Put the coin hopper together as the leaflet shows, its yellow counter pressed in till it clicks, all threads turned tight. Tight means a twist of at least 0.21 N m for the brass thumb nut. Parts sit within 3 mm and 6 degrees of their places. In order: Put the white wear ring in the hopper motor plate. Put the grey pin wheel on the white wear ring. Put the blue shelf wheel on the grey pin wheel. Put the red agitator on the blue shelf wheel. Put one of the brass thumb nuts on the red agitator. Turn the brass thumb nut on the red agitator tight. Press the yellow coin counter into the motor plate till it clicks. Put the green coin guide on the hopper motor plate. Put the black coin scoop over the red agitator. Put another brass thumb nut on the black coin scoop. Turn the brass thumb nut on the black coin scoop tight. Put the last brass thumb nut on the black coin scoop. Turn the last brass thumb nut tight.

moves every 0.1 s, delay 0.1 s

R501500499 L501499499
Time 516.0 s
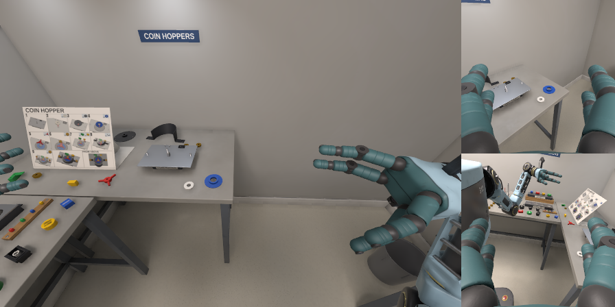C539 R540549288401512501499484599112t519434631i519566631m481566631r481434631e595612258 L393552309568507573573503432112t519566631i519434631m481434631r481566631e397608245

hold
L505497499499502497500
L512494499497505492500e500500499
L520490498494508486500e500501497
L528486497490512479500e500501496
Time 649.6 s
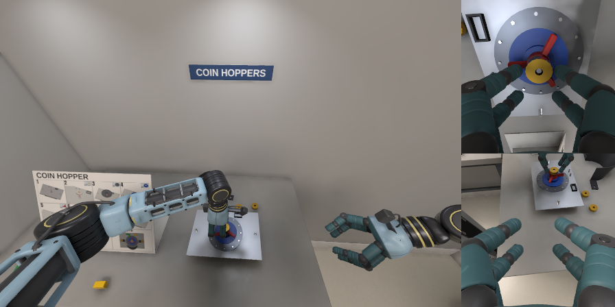C539 R568610296422562512515500599037t519473631i519527631m481527631r481473631e610593215 L490643323500600500487500401035t518526631i519474631m481474631r481526631e421583289

Lt500497499i500506499m500506499r500495499
Lt500485494i500523490m500522490r500479491
L499500499t500471484i500541472m500538474r500462475
Lt500467481i500546466m500540468r500459469
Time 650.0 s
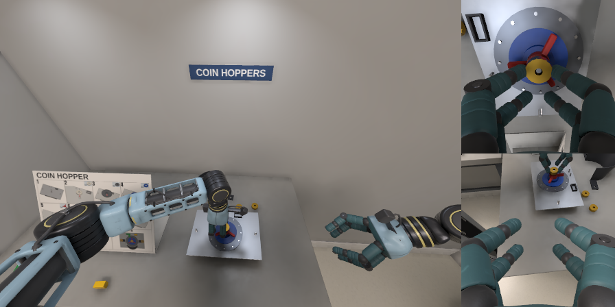C539 R568610296422562512515500599037t519473631i519527631m481527631r481473631e610593215 L490643323500600500487500401023t518520630i519481630m481491627r481510627e421583289

Lt500473485i500539474m500523483r500476483
Lt500470483i500543469m500526479r500473479
Lt500467480i500546463m500530475r500470474
Lt500466479i500547460m500531472r500468472
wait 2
L499498500500506499500
L500498501500511499500
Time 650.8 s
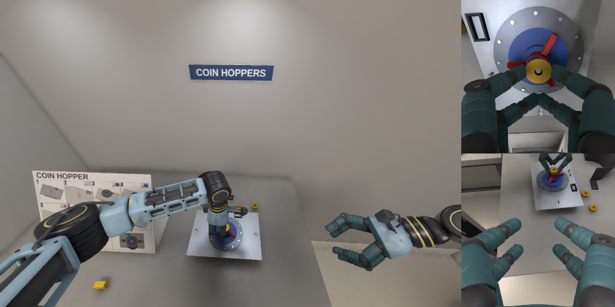C539 R568610296422562512515500599037t519473631i519527631m481527631r481473631e610593215 L490643323500600500488500401021t519519629i519482630m481496625r481505625e421583289

L500498501500510500500
L500498500500506500500
hold
hold
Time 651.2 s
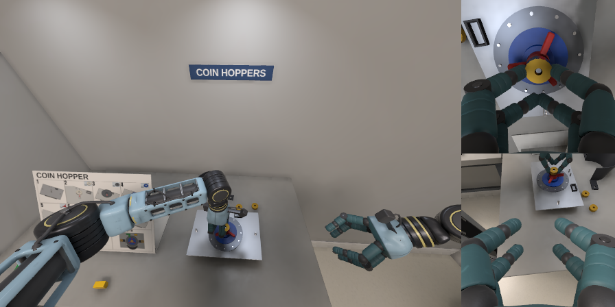C539 R568610296423562512515500599037t519473631i519527631m481527631r481473631e610593215 L490643323500600500479500402021t520519629i519482630m481496625r481505625e422583289

hold
Lt499481492i500529485m500518488r500482488
Lt500499500i500499500m500499500r500499500
Lt500502500i500498500m500498500r500502500
Lt500504500i500496500m500496500r500504500
Li500497500
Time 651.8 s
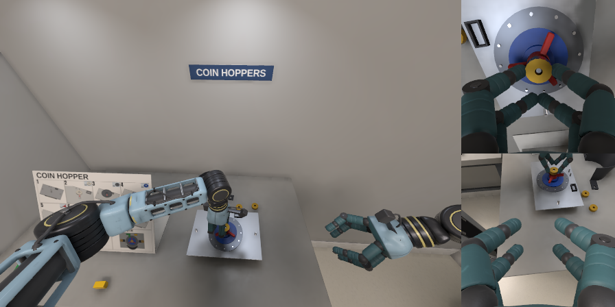C539 R568610296423562512515500599037t519473631i519527631m481527631r481473631e610593215 L490643323500600500478500402027t520522630i519479630m481493625r481507626e422583289

hold
Lm500493502r500507502
Lt499500501i500498500m500489504r500511504
Lt499501501m500487505r500512505
Lm500489504r500510504
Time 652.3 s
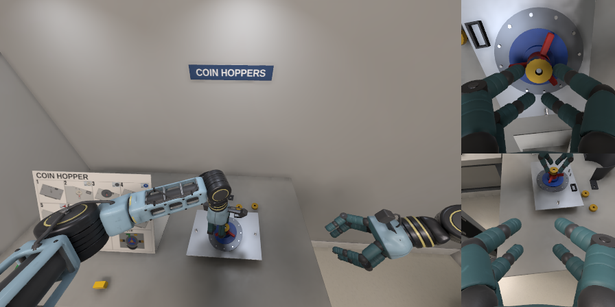C539 R568610296422562512515500599037t519473631i519527631m481527631r481473631e610593215 L490643323500600500477500403031t520524630i519477630m481487627r481514627e422583289

L499500499t499501501i500499501m500492503r500507503
Lr500505501
hold
hold
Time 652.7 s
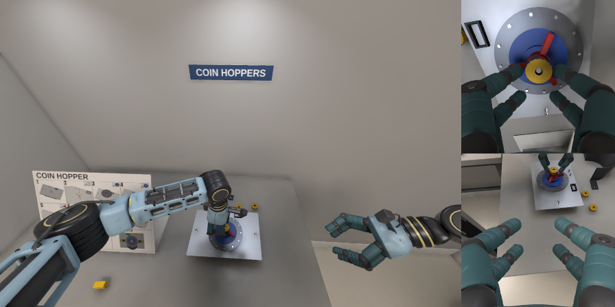C539 R568610296422562512515500599037t519473631i519527631m481527631r481473631e610593215 L490643323500600500477500403034t519525631i519475631m481476631r481524631e422583289

L496489498m500499500r500501500
L491480496t500499500i500502500m500501500r500499500
L476481490500499500500t500493498i500510497m500510497r500491498
L460491483500497500500t500498500i500502500m500502500r500498500
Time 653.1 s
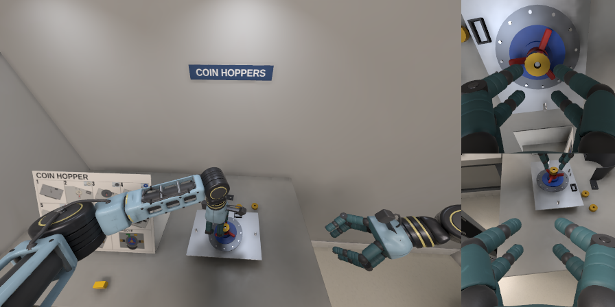C539 R568610296422562512515500599037t519473631i519527631m481527631r481473631e610593215 L488639322500600500477500403033t519525631i519476631m481476631r481525631e420582289

L447500478500496500500t500492498i500512497m500511497r500489497e450496477
L440505475500495500500t500502501i500497501m500497501r500502501
L437508474499495500500r500503501
L436509474499495500500
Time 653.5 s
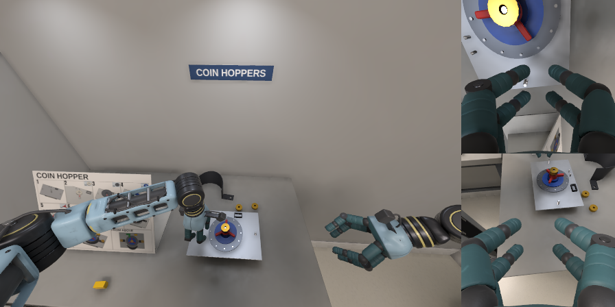C539 R568610296422562512515500599037t519473631i519527631m481527631r481473631e610593215 L471639316501600501482501402022t519520631i519482630m481482630r481519630e405581282

L436509474499494501500
L436508474499494501500
L436508474499493501500
L436509474499493500500
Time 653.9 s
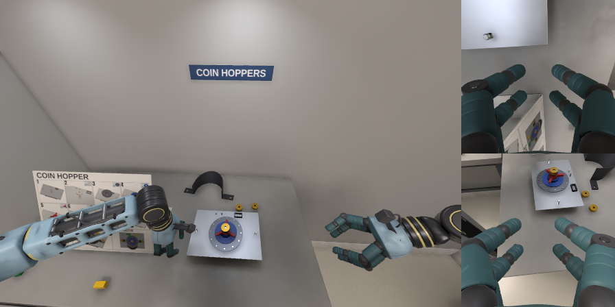C539 R568610296422562512515500599037t519473631i519527631m481527631r481473631e610593215 L450642308501600500489501401029t519523631i519478631m481478631r481523631e388579267

L437509474500493500500
L437509474500494500500
L437508474500494501500
L437508474499494501500
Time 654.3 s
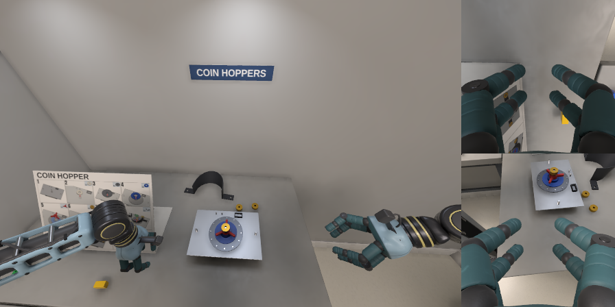C539 R568610296422562512515500599037t519473631i519527631m481527631r481473631e610593215 L428645299501600501496501400030t519523631i519477631m481478631r481523631e377572248

L438508474499494501500
L439508475500495501500
L442508477500495501500
L447508478
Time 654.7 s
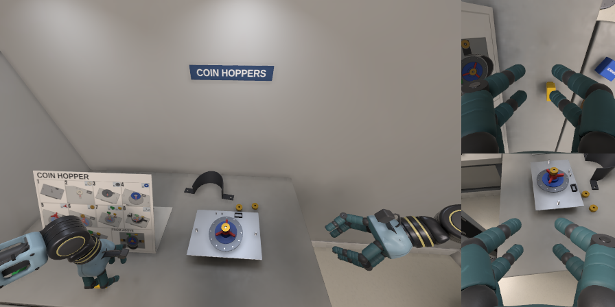C539 R568610296422562512515500599037t519473631i519527631m481527631r481473631e611593215 L407648291501600500503500400030t519523631i519477631m481478631r481523631e372564232

L457511482500497500500
L469514487
L482511492
L492506497
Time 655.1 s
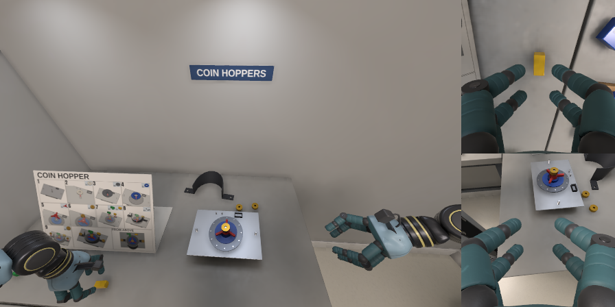C539 R568610296423562512515500599037t519473631i519527631m481527631r481473631e611593215 L393652285501600500506500400030t519523631i519477631m481478631r481523631e372558223

hold
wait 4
L501500500
L502500500
hold
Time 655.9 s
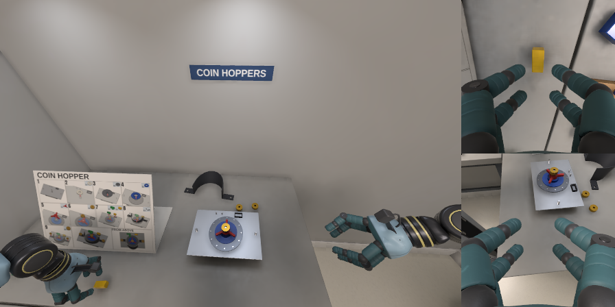C539 R568610296423562512515500599037t519473631i519527631m481527631r481473631e611593215 L392653285500600500507500400030t519523631i519477631m481478631r481523631e372558223

hold
hold
hold
L500508500500501500500
L501516500500502501500
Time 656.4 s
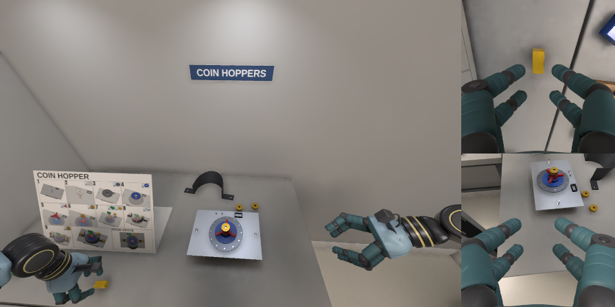C539 R568610296423562512515500599037t519473631i519527631m481527631r481473631e611593215 L392653285500600500507500400030t519523631i519477631m481478631r481523631e372558223

L501519500
L500516499
L500510499
L500506499500500500500t500494500i500505500m500504500r500495500
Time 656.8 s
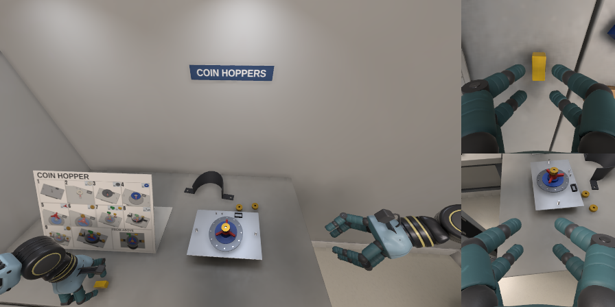C539 R568610296423562512515500599037t519473631i519527631m481527631r481473631e611593215 L392659285500600500505500400030t519523631i519477631m481478631r481523631e372561226

hold
L500502500t500494500i500505500m500504500
Lt500494500i500505500m500504500r500495500
Lt500494500i500505500m500504500r500495500
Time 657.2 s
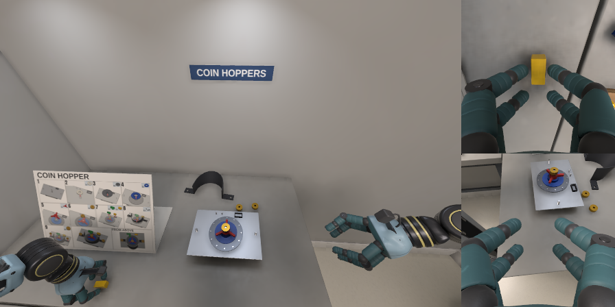C539 R568610296423562512515500599037t519473631i519527631m481527631r481473631e611593215 L392661285500600500505500400020t519518631i519482631m481481631r481519631e372561226

Lt500494500i500505500m500504500r500495500
Lt500499500i500501500m500504500r500495500
Lm500504500r500495500
Lm500504500r500495500
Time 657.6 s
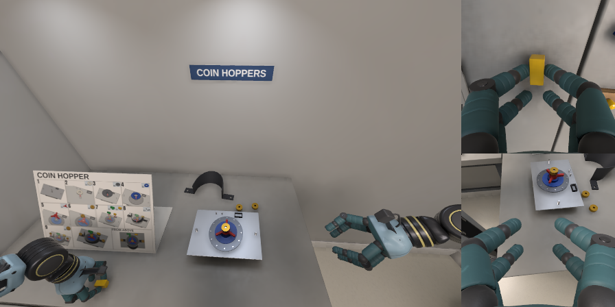C539 R568610296423562512515500599037t519473631i519527631m481527631r481473631e611593215 L392661285500600500505500400013t519513632i519484632m481485631r481514631e372562227

Lm500504500r500495500
Lm500504500r500495500
Lm500504500r500495500
Lt500498499i500502499m500499500r500498500
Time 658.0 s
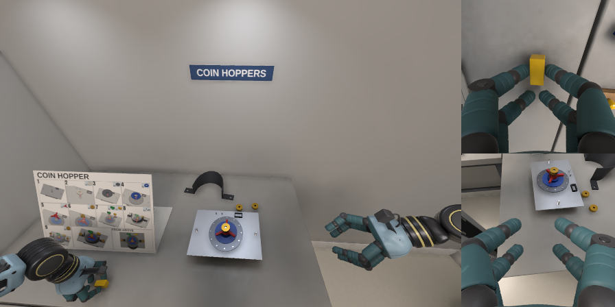C539 R568610296423562512515500599037t519473631i519527631m481527631r481473631e611593215 L392661285500600500505500400014t519514632i519484632m481490631r481508631e372562226

Lt500487494i500519492m500515492r500485491
Lt500476487i500534480m500530480r500471479
Lt500470482i500543469m500538469r500463468
hold
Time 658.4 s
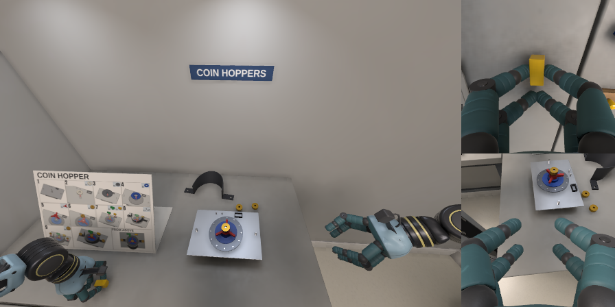C539 R568610296423562512515500599037t519473631i519527631m481527631r481473631e611593215 L392661285500600500505500400010t519512630i519486631m481493629r481503629e372562226

Lt500472483m500536471r500465470
hold
L501493499
L502480500
L507466502
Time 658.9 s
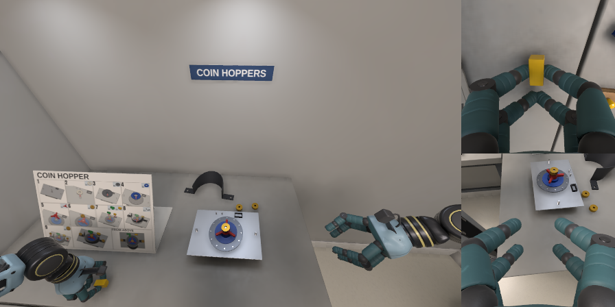C539 R568610296423562512515500599037t519473631i519527631m481527631r481473631e611593215 L392660285500600500505500400009t519511630i519486631m481494629r481503629e372561226

L515456507
L528454513500501500500
L540459520
L551469525
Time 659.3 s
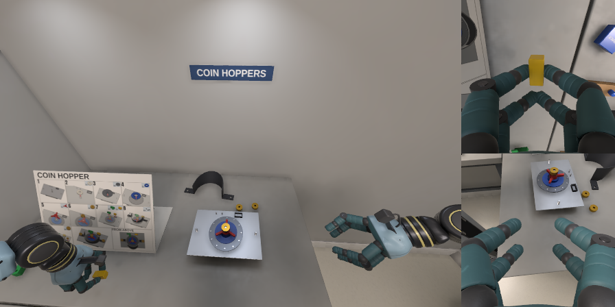C539 R568610296423562512515500599037t519473631i519527631m481527631r481473631e611593215 L399645289500600500504500400009t519511630i519486631m481494629r481503629e372558224

L558479528499501500500e502522543
L561488530500502500500e507524553
L562494531500502500500
L562497531500502500500
